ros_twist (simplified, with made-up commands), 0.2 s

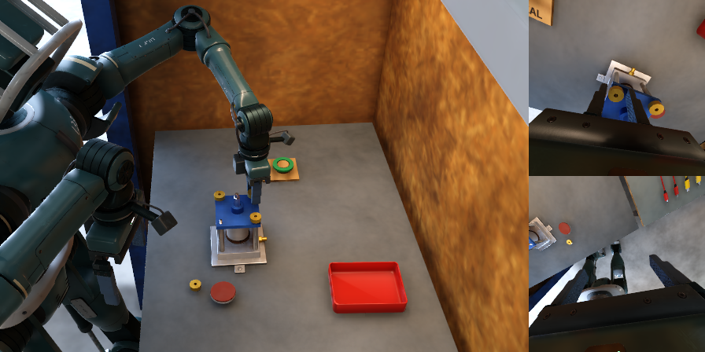R 299 -186 366, 0 0 -100, 0 -100 0, 110. L 417 263 137, -1 0 -100, 42 -91 -1, 34. Base. Camera 610 -768 1105, -12 74 -66, 98 17 2

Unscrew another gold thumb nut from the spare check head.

right_twist: {linear: {x: 0.000, y: 0.000, z: 0.000}, angular: {x: 0.00, y: 0.00, z: 0.00}}
right_gripper: {position: 0.110}
left_twist: {linear: {x: 0.000, y: 0.000, z: 0.000}, angular: {x: 0.00, y: 0.00, z: -0.01}}
left_gripper: {position: 0.001}
cmd_vel: {linear: {x: 0.000, y: 0.000}, angular: {z: 0.00}}
